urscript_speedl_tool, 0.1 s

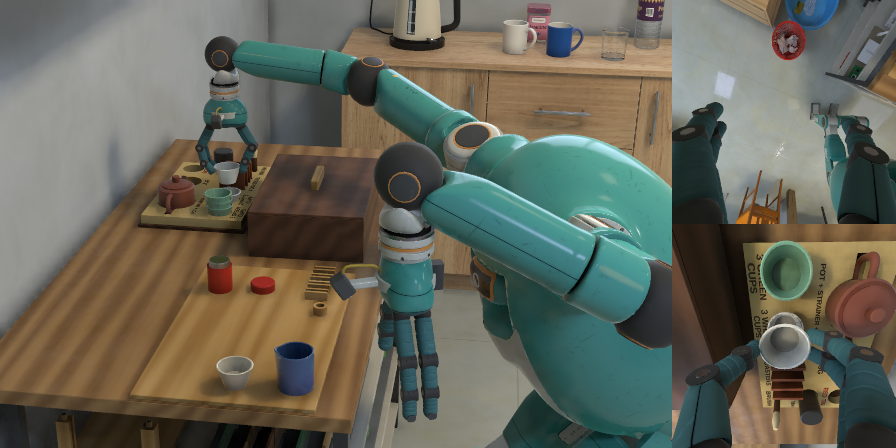R -221 775 2112, 1 100 -1, -99 1 10, 46, tips 0 -32 145, 12 31 146, -12 31 147. L 77 633 1056, 0 100 0, -21 0 98, 126, tips 0 75 145, 12 -74 147, -12 -74 147. Base. Camera 876, 0 39 92, 100 0 0

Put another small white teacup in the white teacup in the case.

speedl(in_tool([0.006, 0.003, 0.046, 0.00, 0.00, 0.00]), a=5) # right
rq_move(192) # right
set_thumb([0.000, 0.000, 0.000]) # right
set_index([0.000, 0.000, 0.000]) # right
set_middle([0.000, 0.000, 0.000]) # right
speedl(in_tool([0.000, 0.000, 0.000, 0.00, 0.00, 0.00]), a=5) # left
rq_move(0) # left
set_thumb([0.000, 0.000, 0.000]) # left
set_index([0.000, 0.000, 0.000]) # left
set_middle([0.000, 0.000, 0.000]) # left
set_base([0.000, 0.000, 0.00])
